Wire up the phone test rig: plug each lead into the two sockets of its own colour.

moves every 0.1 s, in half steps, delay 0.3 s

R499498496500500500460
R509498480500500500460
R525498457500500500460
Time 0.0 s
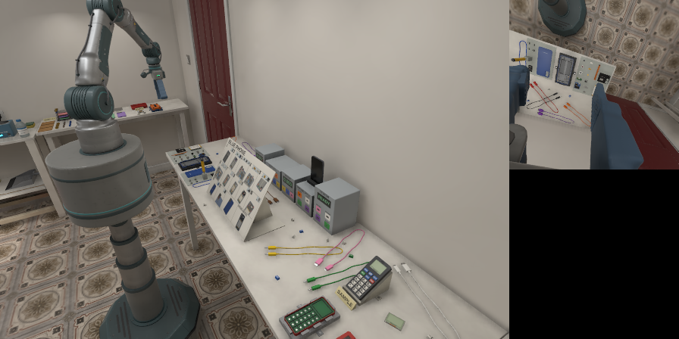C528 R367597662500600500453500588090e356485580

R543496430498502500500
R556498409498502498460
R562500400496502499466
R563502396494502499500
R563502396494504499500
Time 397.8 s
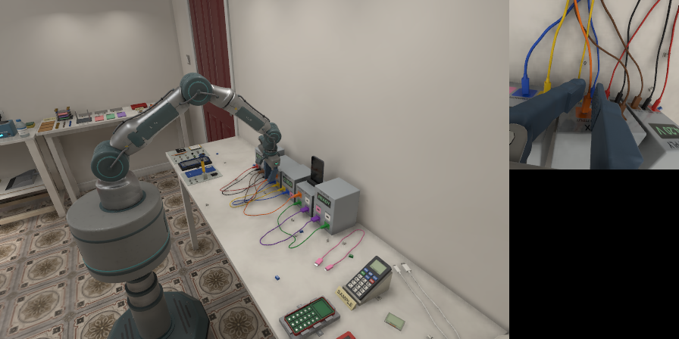C528 R511677558494599516457483589016e445555521

hold
hold
hold
hold
hold
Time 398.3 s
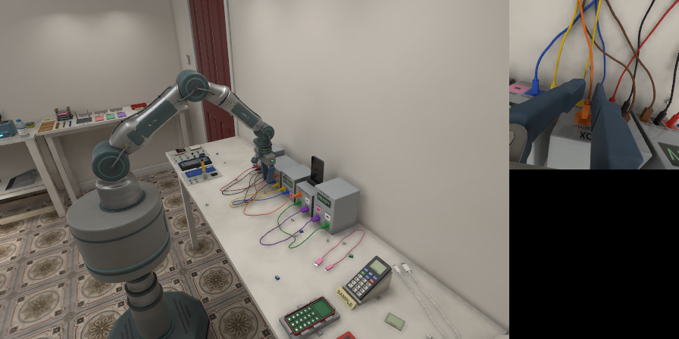C528 R511679557503600501456500590016e441553526

R498498498
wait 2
R500498498500500500492
hold
R504496501
R509496505
R518494509
R524492512
R527492516
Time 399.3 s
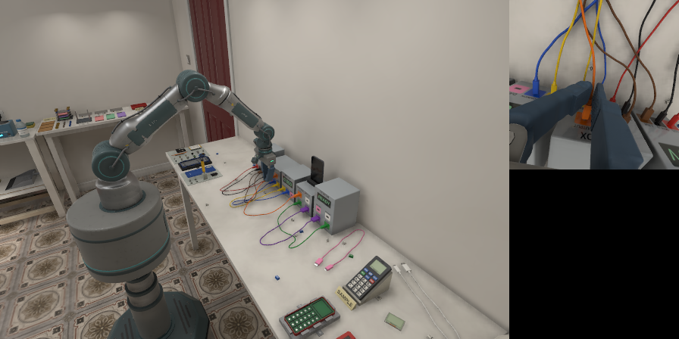C528 R511679557503600501456500590006e442554526

R531490517
R534490519
hold
hold
R515494508505500491519
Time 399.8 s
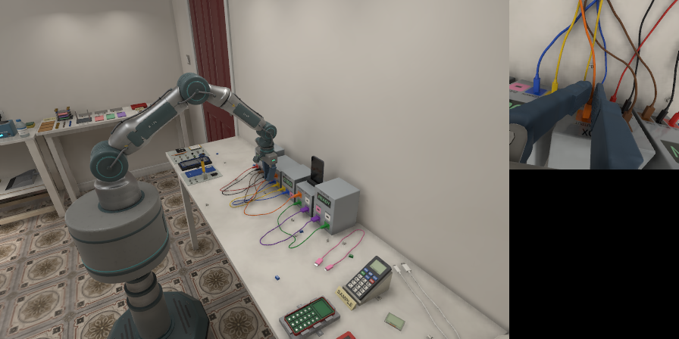C528 R512679557500600500457500590007e443557527

R500496500
R493492497
R489484498
R483466495
R476450490500498500500
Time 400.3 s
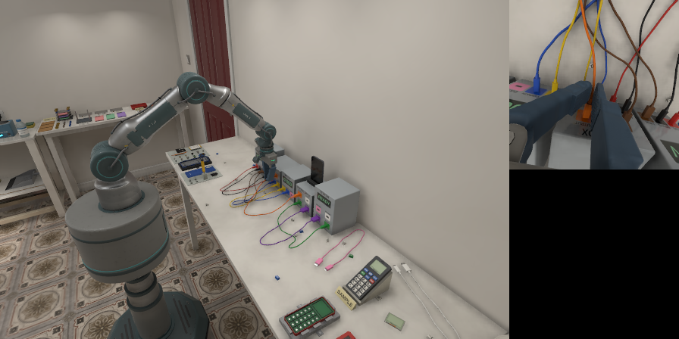C528 R512679557502600501456500590008e443555526

R473444482500488502500
R476450478502476502500
R482460468505456503500
R487470460505440505500
R494480454505430507500
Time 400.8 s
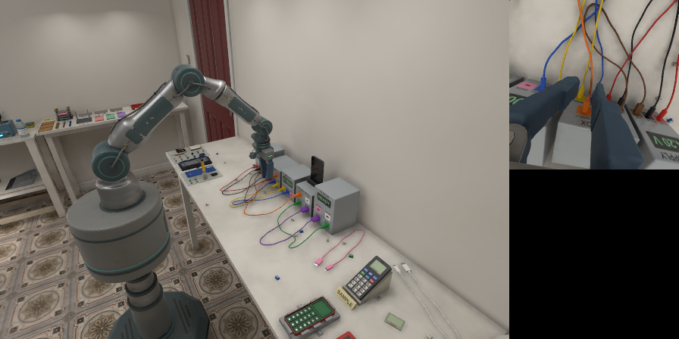C528 R508671556503600502454500589026e438547524

R496486454504426510500
R499492456504424510500
R499496458502424510500
R501498457501424508500
R499498458499424508500
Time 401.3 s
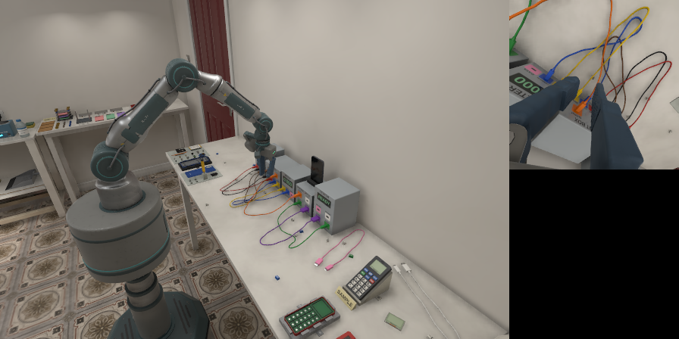C528 R506664546496600506417494555026e436542517

R499498458499424508500
R499498460497424509500
R501496459495424509500
R501496459493424507500
R501498459493424507500
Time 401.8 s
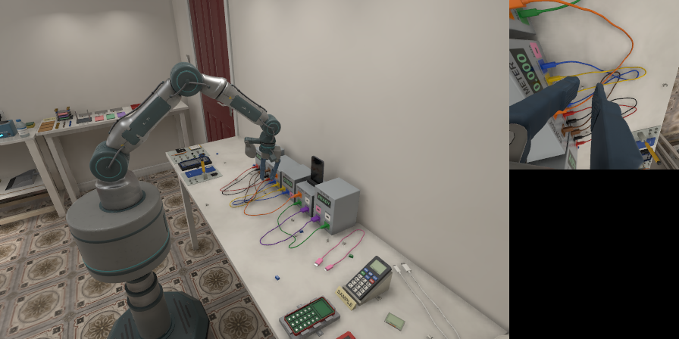C528 R506664535485599501401486492026e440545513

R501498459493424505500
R503496459493424505500
R503496459490424504500
R503496457490424504500
R503498457490424502500
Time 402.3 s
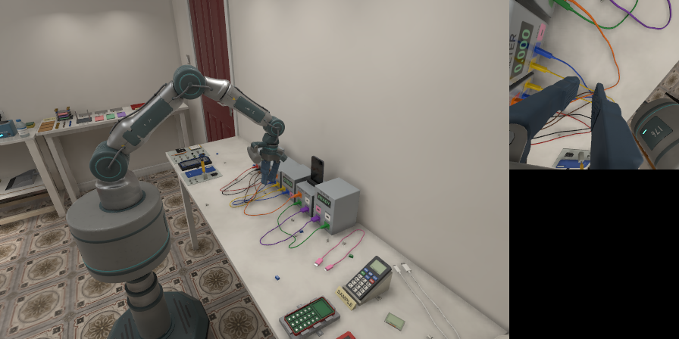C528 R507664525483597486428478434026e442547513

R505496457490424500500
R507496456489424498500
R506498454489426498500
R506500452489430498500
R504500455491436497500
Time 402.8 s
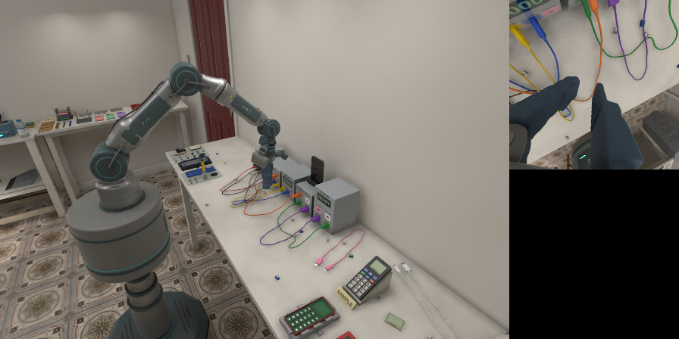C528 R508664514495595471484470406026e439544512

R505500457493444497500
R503502461495460497500
R500502465497474496500
R498500478
hold
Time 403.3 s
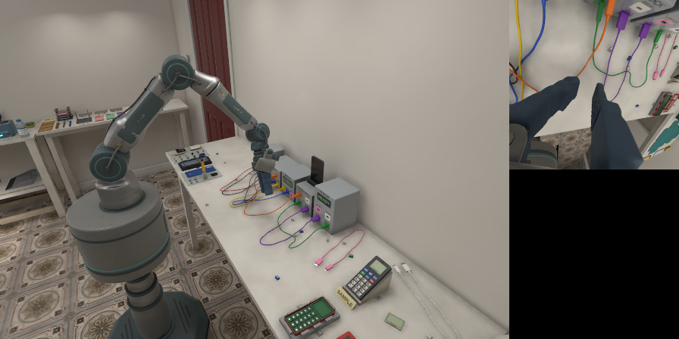C528 R510664503513593466534464413026e434538508

hold
hold
R498498500
hold
B500494500
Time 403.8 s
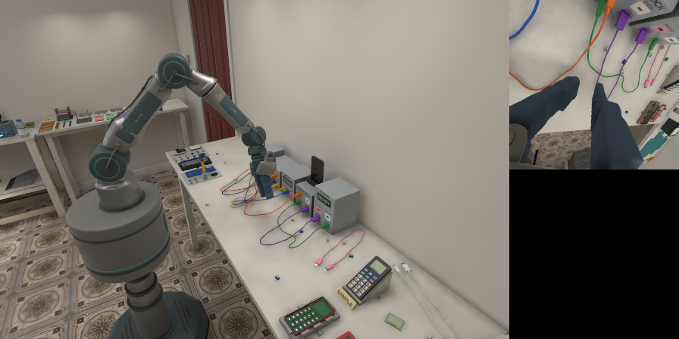C528 R511665498520592468547462420026e433536505

B500484500
B500472500
B500461500
B499451500
B499442500
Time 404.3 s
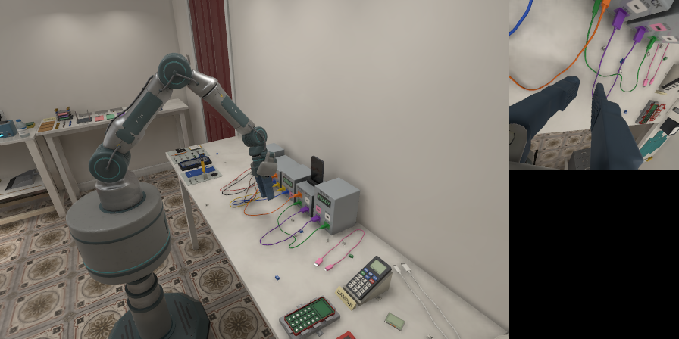C528 R512665495520592467547462420026e435536503

B499435500
B500430500
B499428500
B499428500
B499430500
